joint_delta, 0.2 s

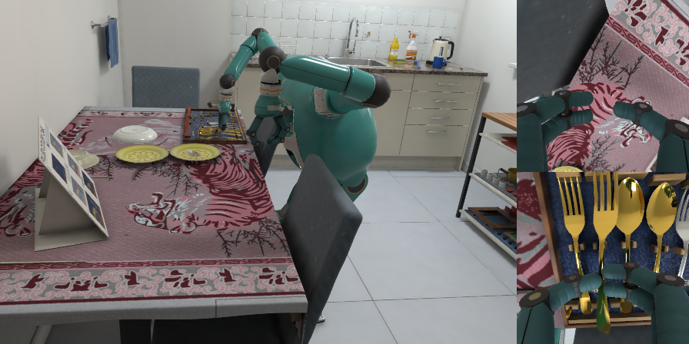R joints 60 121 -67 139 -97 50 -35, 300 -409 51, 7 -3 -100, -18 -98 2, 1, tips 0 -10 130, 12 7 130, -12 8 129. L joints 108 113 -69 99 -71 103 34, 401 498 289, 0 0 -100, 94 34 0, 21, tips 0 20 130, 12 -18 130, -12 -18 130. Torso joints 400. Base. Camera 805 1587 690, -31 -87 -38, -95 31 6

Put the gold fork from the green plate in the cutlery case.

R495507482483532455442499t500502498i500499500m500499499 L500500500500500500500501t500501500i500500500m500500500 B500500500
